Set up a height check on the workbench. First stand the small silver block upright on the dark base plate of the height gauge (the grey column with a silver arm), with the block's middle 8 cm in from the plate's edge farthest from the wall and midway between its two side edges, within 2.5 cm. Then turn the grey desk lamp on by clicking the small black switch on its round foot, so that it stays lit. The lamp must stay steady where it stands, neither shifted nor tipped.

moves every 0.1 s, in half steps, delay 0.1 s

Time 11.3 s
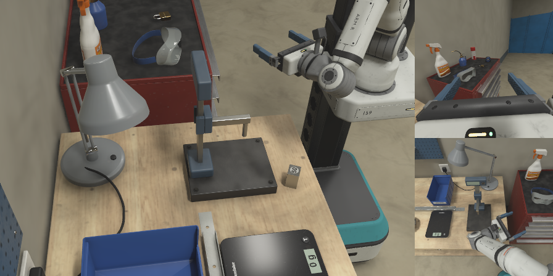C544 R551667521446508584584499554110e621602530

hold
R501504492498498498500
R504510480498494498495
R509522463495490495500
R513534443494484491495
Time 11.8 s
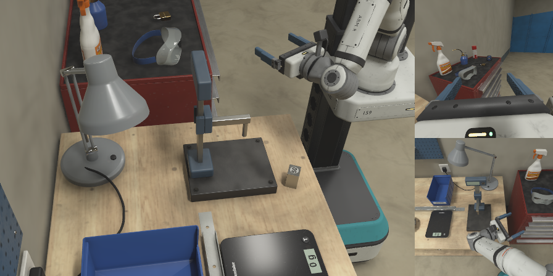C544 R552668518444509582582498557105e622602529

R516544424490478486500
R519552412489474484495
R519554408489472484500
R519554408487472483496
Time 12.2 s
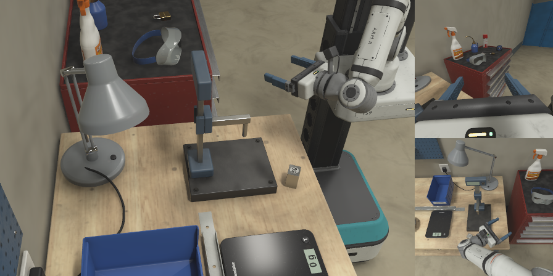C544 R555678501433521571572495570095e624604523

R520554406487472483500
R520554406487472483495
R522554404487472483500
R522554406487472483495
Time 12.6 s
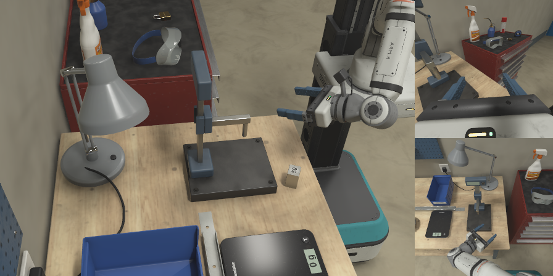C544 R559690481423535553555494583086e627607516

R522554406487472483500
R522556404489472484496
R521552410489474484500
R521546419488476486500
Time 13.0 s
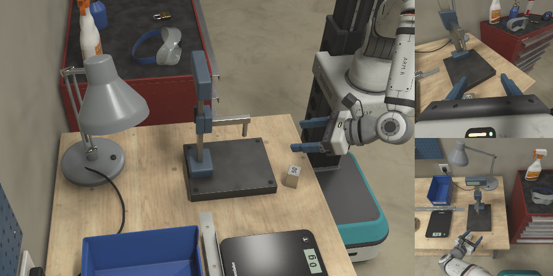C544 R565703458419549532535497594077e630612507

R516534438490482488500
R510524457493486493500
R504514476497492495500
R502506490
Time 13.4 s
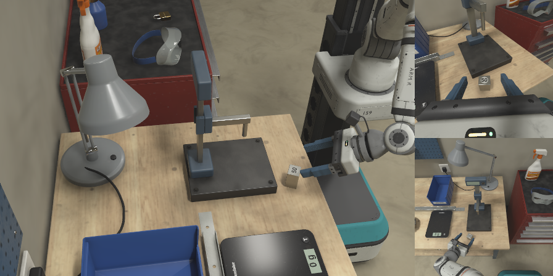C544 R567708448419555521525500597077e630615504

hold
hold
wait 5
R493508503500500500497
R488520508500500500493
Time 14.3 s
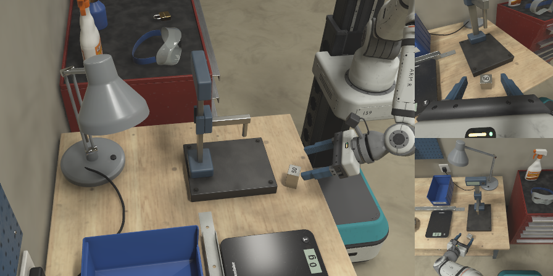C544 R567708448420556521525500597077e630615503

R480536510
R473546511498500500493
R469550513
R471546511500502500497
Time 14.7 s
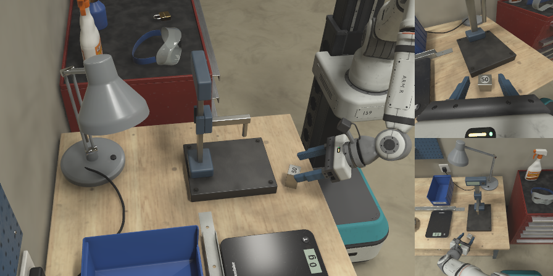C544 R563715450420556520525500597063e627618501

R479536506
R485526503
hold
R498504502
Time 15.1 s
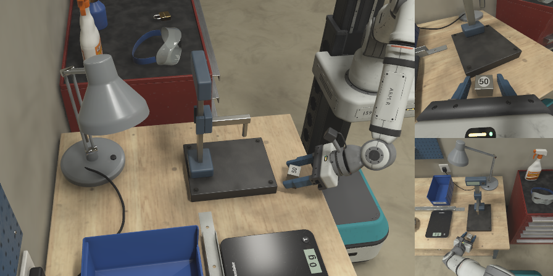C544 R558724451420556521526500597060e624622497

hold
R500500500500500500460
R500498500500500500460
R500498500500500500460
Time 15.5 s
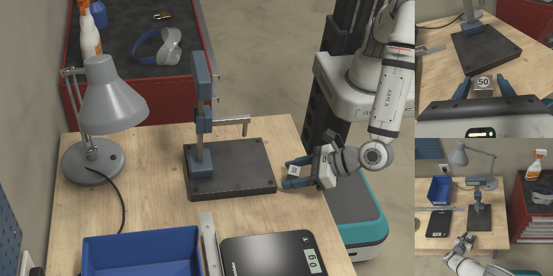C544 R558724451420556521526500597060e623622497

R500498500500500500460
R500500500500500500460
R500500500500500500461
hold
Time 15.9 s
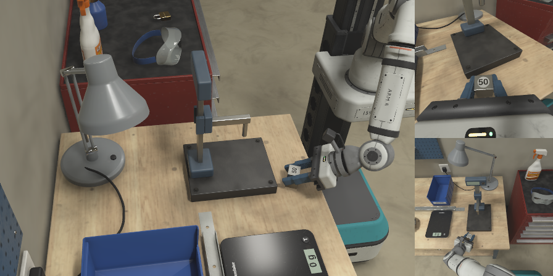C544 R558724451420556521526500597035e623622497

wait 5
R498486502500498500500
R493468503500494500500
R482442509500490500500
R472428517500484500500
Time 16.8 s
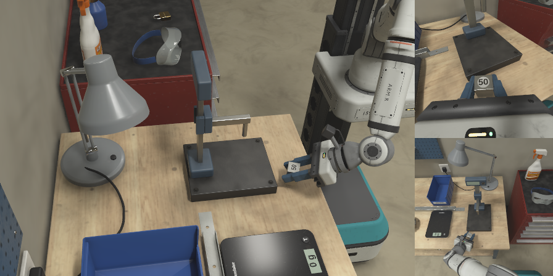C544 R557720452419556519523500597035e624620499

R454446526498474500500
R439472531500466500500
R436492535500466500500
R443500532500470500500
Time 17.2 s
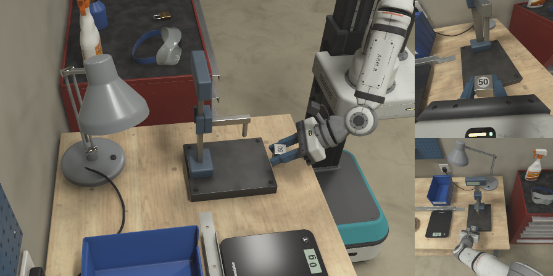C544 R546711457417556502503500600035e622611512

R461500523500478500500
R477500514500486500500
R489500506500492500500
R495498503
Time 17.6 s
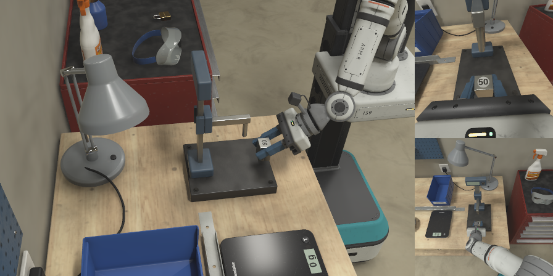C544 R538711462418556490488500599035e618608519

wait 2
R502498502
hold
R498498502
R488500498
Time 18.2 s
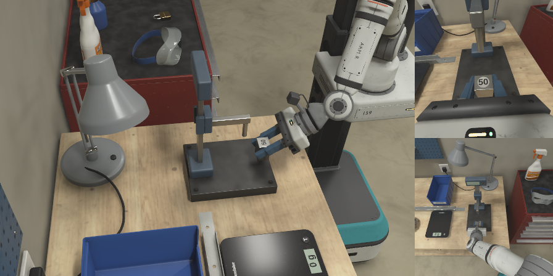C544 R538711462418556490487500599035e617608519

R476502496
R458504494
R447506492
R448514494
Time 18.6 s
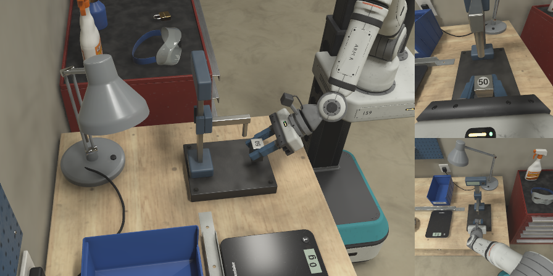C544 R533712461418556490487500599035e614609518

R460518495
R478518498
R492516499
hold
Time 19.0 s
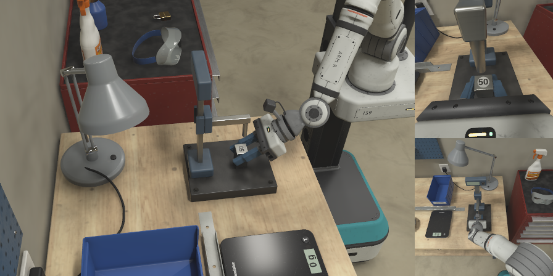C544 R524716460418556490487500599035e608613516

hold
R500506500500500498527
hold
hold
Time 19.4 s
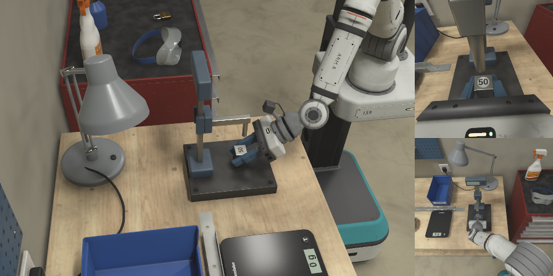C544 R524716460417555489487500599035e608614515

hold
hold
hold
hold
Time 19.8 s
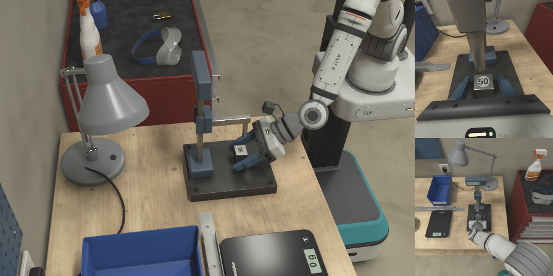C544 R524717460418556489487500599062e608614515

hold
R512492502
R526480505
R546464507
R561452509
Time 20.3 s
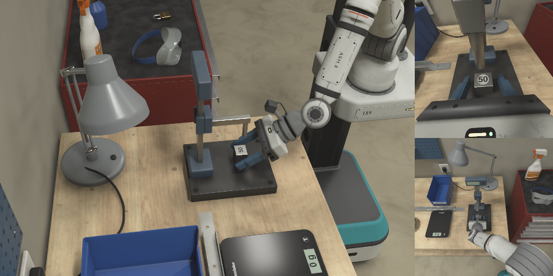C544 R526715460418556489487500599062e610612516

R568448515503494494500
R561452524506488489500
R533468531507482485500
R502486535508478481495
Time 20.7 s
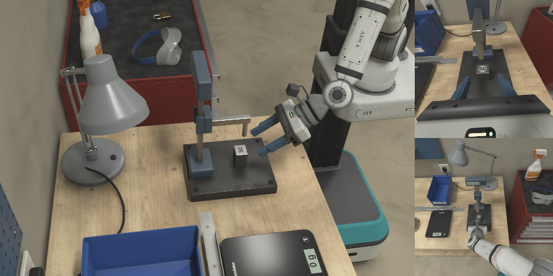C544 R539705464420559487483499599062e620604526

R477498536506474479500
R460500537504470480482
R436502537501470486500
R414506533498474489485
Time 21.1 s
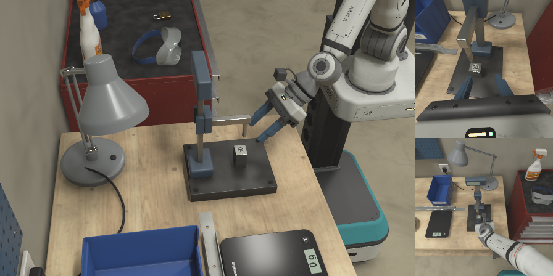C544 R536703471433570476464498593048e620600537

R402510524495478493500
R397510519494480499490
R395510515493484503500
R395512509493488503493
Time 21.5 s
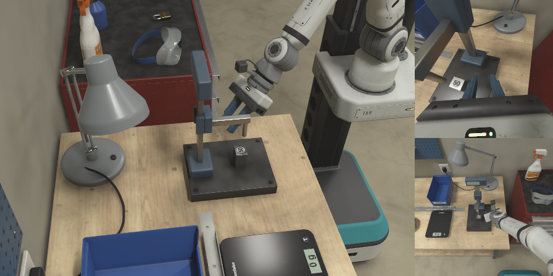C544 R516705477442572463448503586025e608603539

R393512504493492507500
R392512502494492509494
R390512500494492509500
R390512500494492511496
